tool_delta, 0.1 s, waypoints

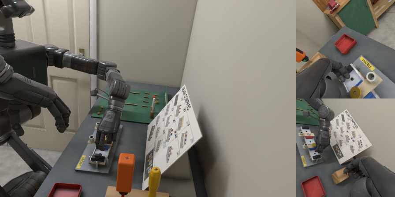R -219 282 386, 0 100 0, 84 0 54, 64, tips 14 7 124, 21 86 126, 4 87 126, -13 87 122, -27 89 109. L -117 519 638, 0 100 0, 22 0 97, 30, tips 9 -26 123, 24 -71 125, 6 -71 125, -10 -40 66, -22 -40 59. Base. Camera 593, 5 43 90, 99 -11 0

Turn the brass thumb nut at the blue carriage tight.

R500500500500500500501t500500500i500500500m500501500r500501500l500500500 L502489500500500500501t508501501i500501500m500501500r500500500l500500500 B500500500
